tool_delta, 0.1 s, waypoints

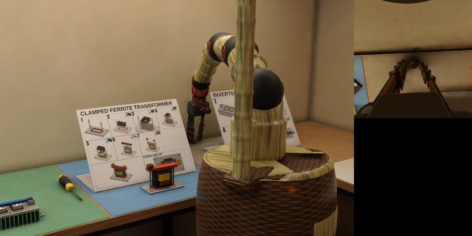R 84 591 2134, -9 99 14, 85 0 52, 39. Base. Camera 1420, 0 23 97, 100 0 0

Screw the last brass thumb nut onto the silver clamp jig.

R500500502500500500480
